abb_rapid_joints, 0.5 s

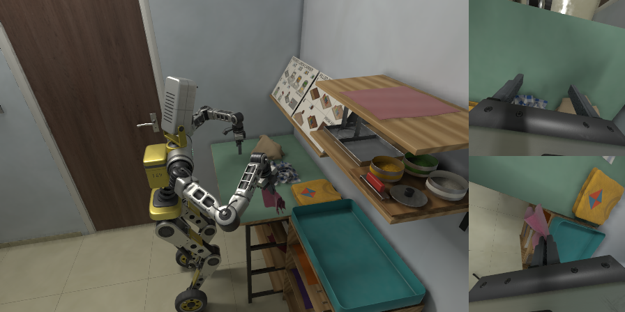R joints 73 56 -53 113 75 -100 105, 468 -252 998, 33 5 -94, 78 55 30, 3. L joints 93 59 -83 115 95 -98 53, 395 242 962, 1 0 -100, 5 100 0, 90. Torso joints 366. Base. Camera 158 -1208 1826, 12 84 -53, 98 -17 -5
T_ROB_R: MoveAbsJ [72.6,56.1,-53.2,112.6,75.3,-99.6,105.3], vmax, fine, tool0;
T_ROB_R: g_MoveTo 3.1;
T_ROB_L: MoveAbsJ [92.6,59.4,-82.9,115.1,95.0,-97.5,53.4], vmax, fine, tool0;
T_ROB_L: g_MoveTo 90.0;
Set_torso [366.0];
Set_base [0.0,0.0,0.0];

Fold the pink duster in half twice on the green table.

T_ROB_R: MoveAbsJ [74.5,55.0,-53.6,110.2,73.1,-102.2,107.3], vmax, fine, tool0;
T_ROB_R: g_MoveTo 0.5;
T_ROB_L: MoveAbsJ [92.7,60.1,-82.7,115.2,95.2,-97.8,55.0], vmax, fine, tool0;
Set_base [-0.1,-0.1,0.0];
